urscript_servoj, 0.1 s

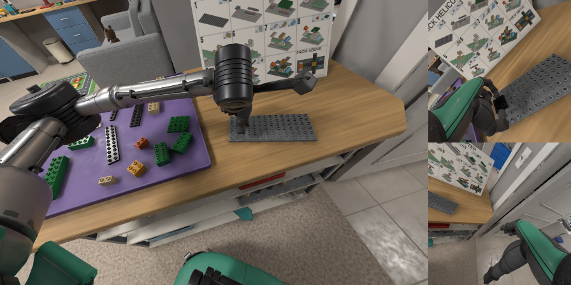R joints 93 86 -17 130 -80 107 -136, 390 -303 278, 0 0 -100, 100 -1 0, 96, tips 15 -12 123, 21 106 124, 4 106 125, -13 107 122, -28 104 102. L joints 97 44 -77 126 47 -101 90, 524 104 34, 0 0 -100, -96 -27 0, 16, tips 18 -25 107, 19 -67 108, 7 -45 63, -10 -42 56, -22 -42 51. Torso joints 88. Base. Camera 233 32 347, 53 30 -79, 34 -93 -13
servoj([1.6226, 1.5014, -0.2881, 2.2762, -1.4014, 1.8594, -2.3713]) # right
rq_move(0) # right
set_thumb([0.015, -0.012, 0.123]) # right
set_index([0.021, 0.106, 0.124]) # right
set_middle([0.004, 0.106, 0.125]) # right
set_ring([-0.013, 0.107, 0.122]) # right
set_little([-0.028, 0.104, 0.102]) # right
servoj([1.6988, 0.7722, -1.3393, 2.2000, 0.8180, -1.7574, 1.5645]) # left
rq_move(213) # left
set_thumb([0.018, -0.025, 0.107]) # left
set_index([0.019, -0.067, 0.108]) # left
set_middle([0.007, -0.045, 0.063]) # left
set_ring([-0.010, -0.042, 0.056]) # left
set_little([-0.022, -0.042, 0.051]) # left
set_torso([0.088])
set_base([0.000, 0.000, 0.0000])

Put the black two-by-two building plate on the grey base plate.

servoj([1.6791, 0.7824, -1.3523, 2.1962, 0.7934, -1.7352, 1.5628]) # left
rq_move(253) # left
set_thumb([0.018, -0.036, 0.102]) # left
set_index([0.020, -0.056, 0.103]) # left
set_ring([-0.011, -0.042, 0.056]) # left
set_little([-0.021, -0.041, 0.052]) # left
